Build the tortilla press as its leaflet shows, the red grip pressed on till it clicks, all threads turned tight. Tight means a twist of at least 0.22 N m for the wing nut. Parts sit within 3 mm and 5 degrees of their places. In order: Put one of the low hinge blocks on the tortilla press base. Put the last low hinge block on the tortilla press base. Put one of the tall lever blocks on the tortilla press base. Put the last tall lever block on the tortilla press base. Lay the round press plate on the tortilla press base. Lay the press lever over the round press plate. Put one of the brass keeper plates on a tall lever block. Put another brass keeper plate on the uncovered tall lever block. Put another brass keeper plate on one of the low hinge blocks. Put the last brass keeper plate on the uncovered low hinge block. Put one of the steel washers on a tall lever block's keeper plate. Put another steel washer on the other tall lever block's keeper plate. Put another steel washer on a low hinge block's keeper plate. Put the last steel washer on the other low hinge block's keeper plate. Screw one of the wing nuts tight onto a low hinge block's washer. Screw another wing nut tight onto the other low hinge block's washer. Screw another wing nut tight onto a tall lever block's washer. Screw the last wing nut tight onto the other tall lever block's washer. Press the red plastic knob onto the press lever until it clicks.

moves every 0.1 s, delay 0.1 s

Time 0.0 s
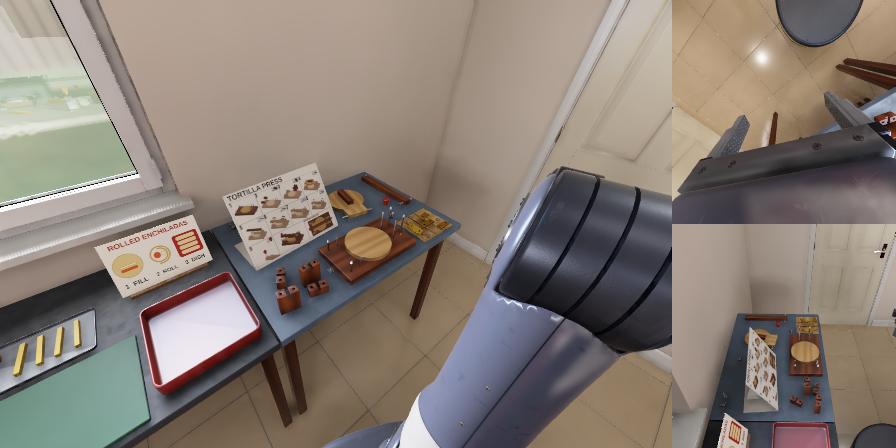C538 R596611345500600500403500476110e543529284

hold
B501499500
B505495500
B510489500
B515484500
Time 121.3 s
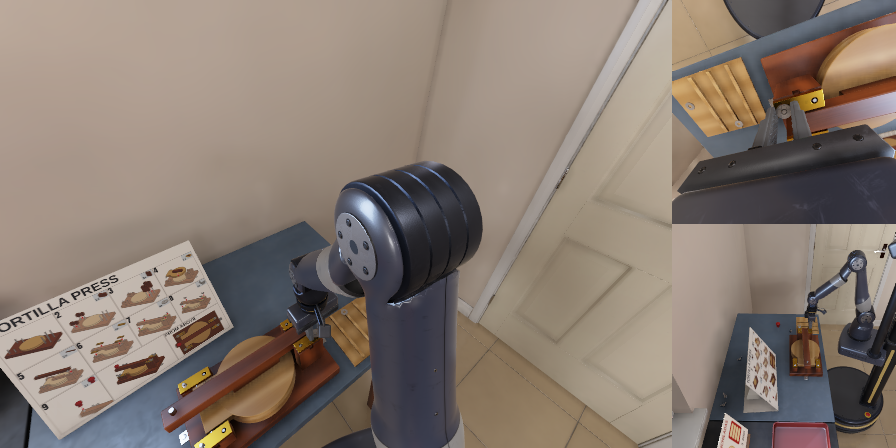C538 R488655343500600500420500440021e514532296

hold
R501501500
R501503500500500500510
R501502500500500500509
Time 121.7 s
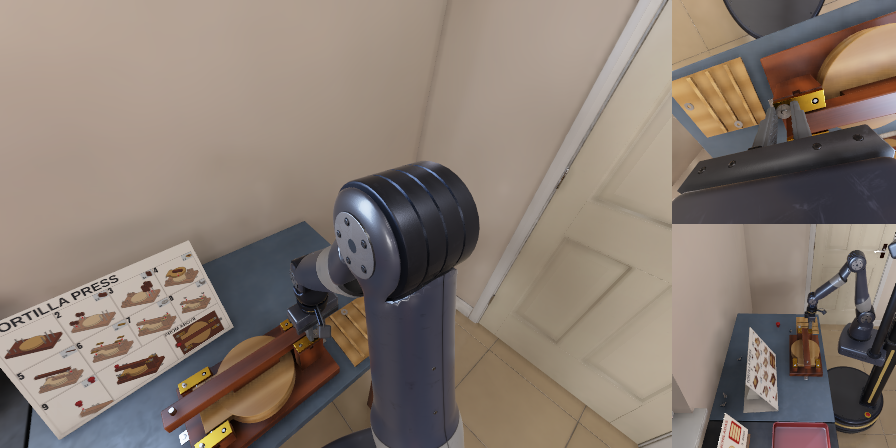C538 R488655343500600500420500440021e514532296

hold
hold
R500498500
R501490501
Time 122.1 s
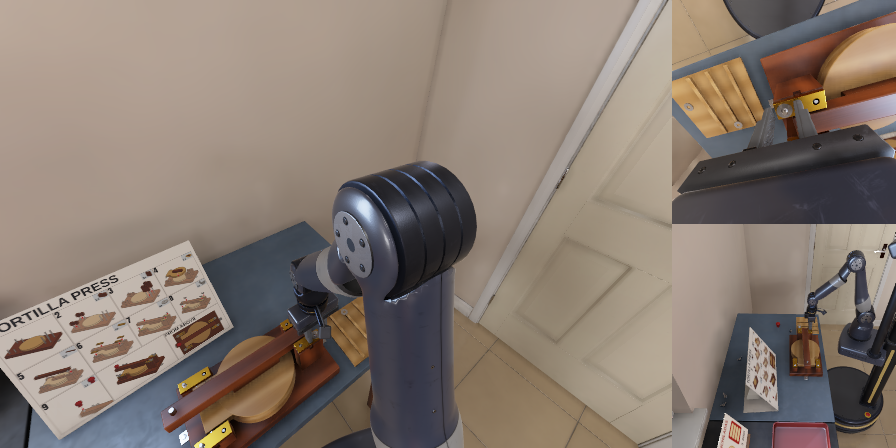C538 R488656343500600500420500440030e514532297

R504482505
R510485515
R515493525
R518506532
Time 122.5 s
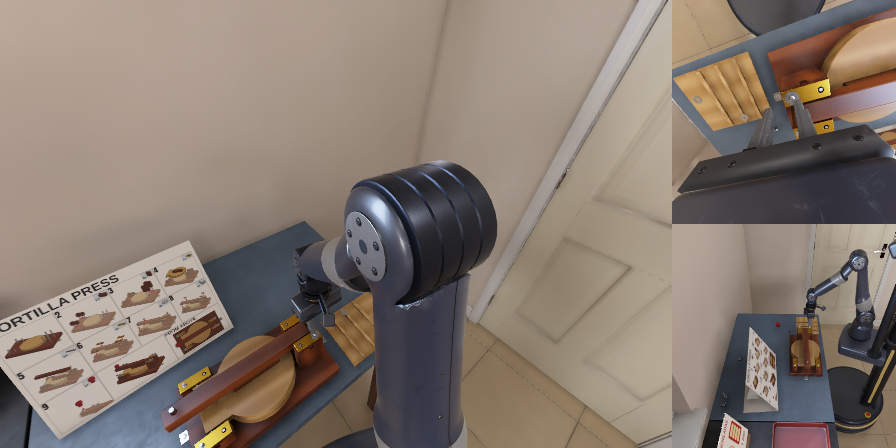C538 R490651346500600500420500440030e516531295

R520518536
R521525536
R521529534
R519531532
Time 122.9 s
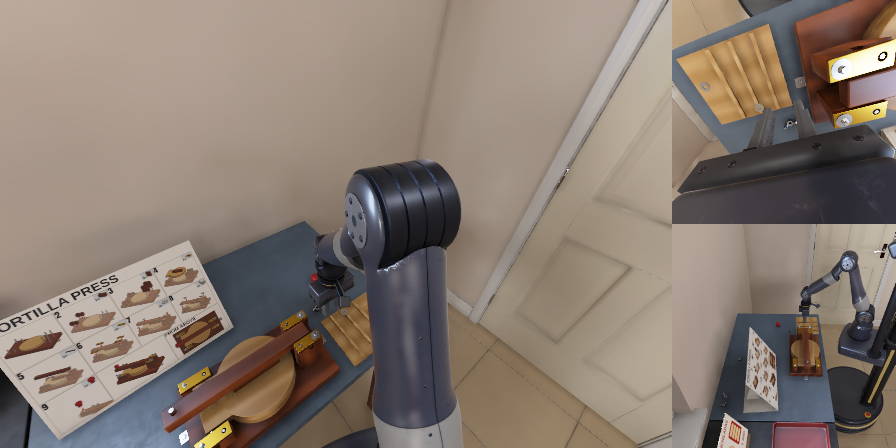C538 R499659363500600500420499440030e517536308

R518531530
R515529526
R512525520
R508517512
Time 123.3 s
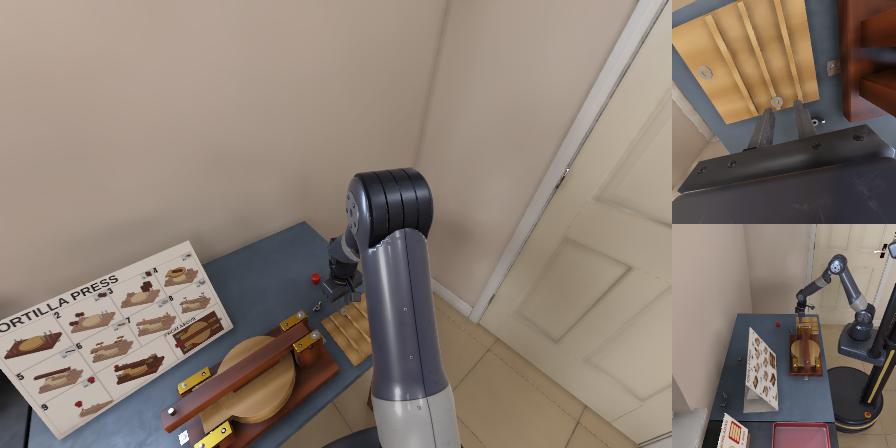C538 R506672375500600500420500440030e517546324

R504510506
hold
R501500500
hold
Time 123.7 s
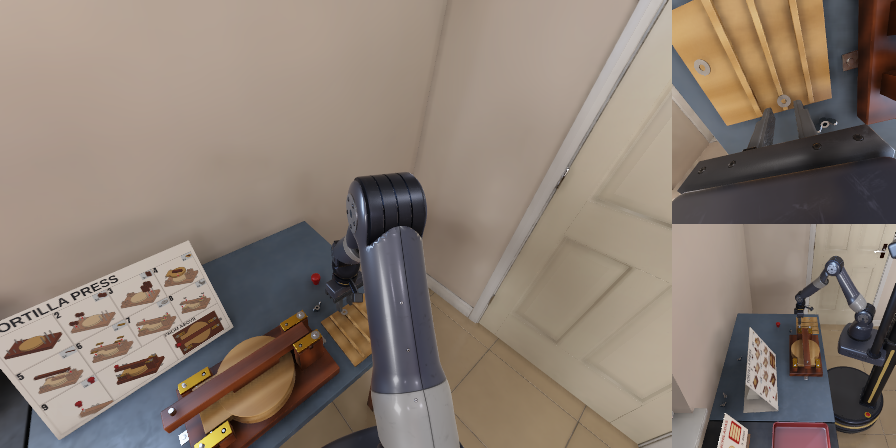C538 R508676378500600500420500440030e518550329

hold
hold
hold
R500499499
hold
R500499499
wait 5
R500506499
R500513499
